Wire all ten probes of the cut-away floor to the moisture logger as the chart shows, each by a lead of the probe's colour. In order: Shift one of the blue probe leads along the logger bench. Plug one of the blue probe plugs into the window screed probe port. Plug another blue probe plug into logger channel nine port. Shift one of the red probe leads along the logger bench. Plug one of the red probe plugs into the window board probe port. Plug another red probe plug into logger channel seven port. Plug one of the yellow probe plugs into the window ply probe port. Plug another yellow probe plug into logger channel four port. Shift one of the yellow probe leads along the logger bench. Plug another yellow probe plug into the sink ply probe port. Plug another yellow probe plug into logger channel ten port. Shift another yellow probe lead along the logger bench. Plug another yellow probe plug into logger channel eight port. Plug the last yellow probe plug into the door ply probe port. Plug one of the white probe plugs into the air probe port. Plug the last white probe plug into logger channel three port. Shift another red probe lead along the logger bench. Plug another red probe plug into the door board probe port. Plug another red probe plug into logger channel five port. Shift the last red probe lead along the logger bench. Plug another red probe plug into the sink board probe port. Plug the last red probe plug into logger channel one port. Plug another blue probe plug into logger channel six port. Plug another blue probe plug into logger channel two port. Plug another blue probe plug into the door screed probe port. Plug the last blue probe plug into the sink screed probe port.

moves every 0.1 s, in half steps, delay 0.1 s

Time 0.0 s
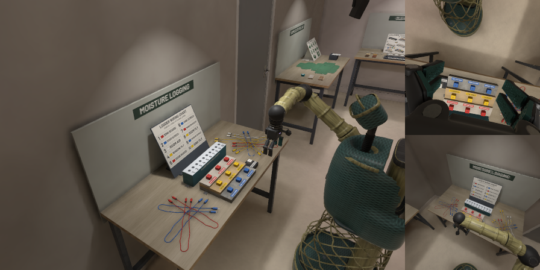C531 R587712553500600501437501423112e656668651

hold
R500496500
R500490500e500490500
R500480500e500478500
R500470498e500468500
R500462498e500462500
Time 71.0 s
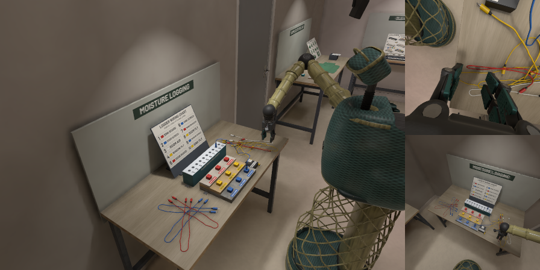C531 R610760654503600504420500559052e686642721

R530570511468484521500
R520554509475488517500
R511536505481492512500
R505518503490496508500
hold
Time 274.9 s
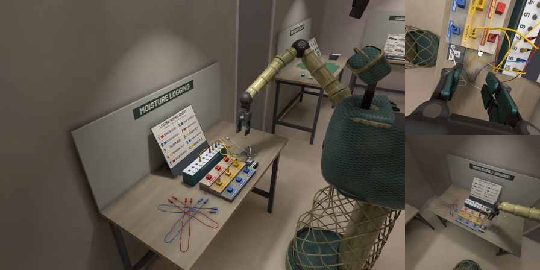C531 R557727641491599490427500569052e656606687

R472488588483546520500e544466498
R473488586484546523500e534456479
R475494587486548523500e524456471
R474500588490548526500e511462464
R476510589491548527500e497468460
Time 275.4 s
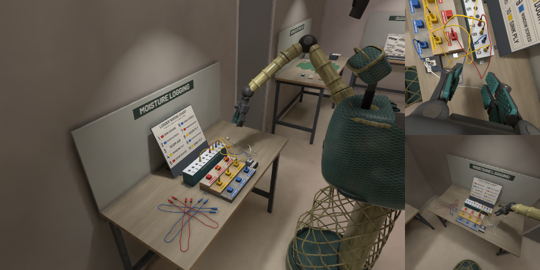C531 R550725666464592485464501593052e664596683

R479518586493548527500e485476461
R481530578497548528500e472488464
R483540572499550529500
R486550567502550527500e457516483
R489558561506548528500e453530499
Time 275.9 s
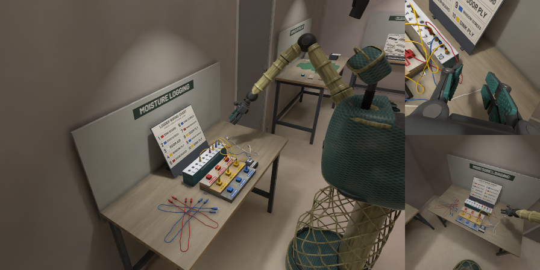C531 R545734688438579505510502599052e657596677

R492564551508548527500e451548515
R494570544510548527500e445562522
R495576536512548526500e442578527
R495580530513548524500e435592530
R496582524515550524500e418598509
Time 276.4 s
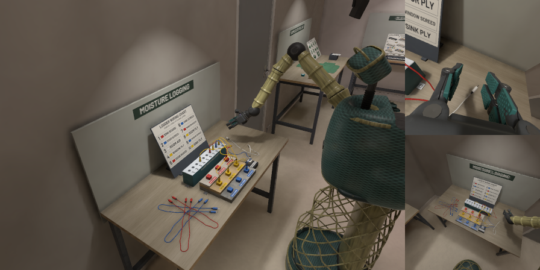C531 R544753701432560542553500585052e643614684

R496582517517548523500e417610504
R496578509520544519500e426616507
R499570506519540517500
R500556502514530512500
R497540497510522509500
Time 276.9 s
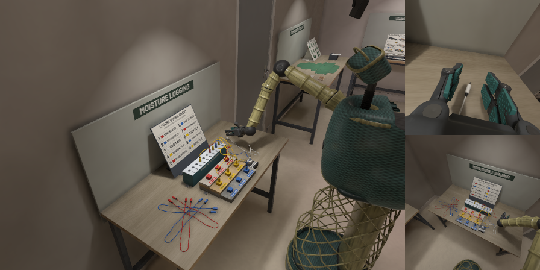C531 R543772706446541574581500559052e624640683

R498520493
hold
R500500498502500500500
hold
hold
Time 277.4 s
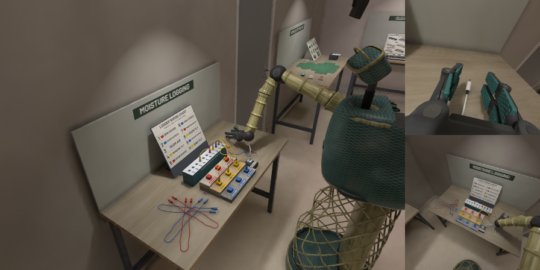C531 R543775705449537578584500555052e621645682

hold
hold
R500498500
hold
hold
hold
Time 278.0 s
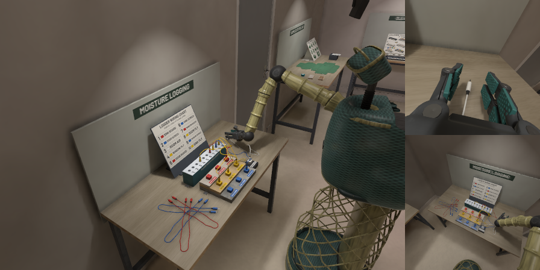C531 R543775705449537578584500555052e621645682

R495514511500502500472
R489528522500504500500
R489536520
R493534513500502500500
R497524503
